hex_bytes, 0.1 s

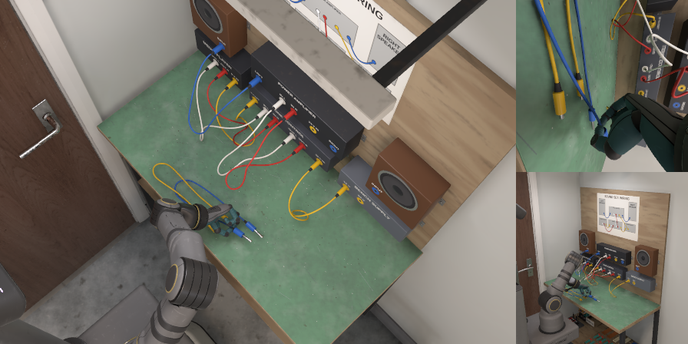R -61 1552 485, 53 73 -43, 63 0 77, 0, tips 15 32 90, 16 44 92, 5 38 53. Base. Camera 1593, 0 92 39, 100 0 0

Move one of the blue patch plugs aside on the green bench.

800800800800800800FFF800800800800800800800800800800800800
